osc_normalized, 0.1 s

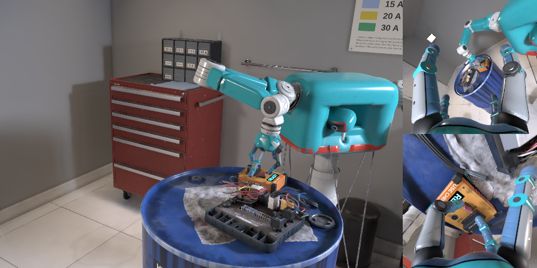R 307 -448 941, -6 -7 -100, -73 -67 9, 34, tips 0 -24 124, 95 0 110, 0 24 123, -96 0 108. L 424 37 1200, -38 -92 -10, -92 38 4, 126, tips 0 73 123, 73 0 123, 0 -73 123, -73 0 123. Camera 1312 -923 1397, -92 24 -30, 24 97 4

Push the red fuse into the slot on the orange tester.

[0.000, 0.000, 0.000, 0.000, 0.000, 0.007, 0.49, 0.000, 0.016, 0.000, 0.000, 0.000, 0.000, 0.000, -0.016, 0.000, 0.000, 0.000, 0.000, 0.000, 0.000, 0.000, 0.000, 0.000, 0.000, -1.00, 0.000, 0.000, 0.000, 0.000, 0.000, 0.000, 0.000, 0.000, 0.000, 0.000, 0.000, 0.000]
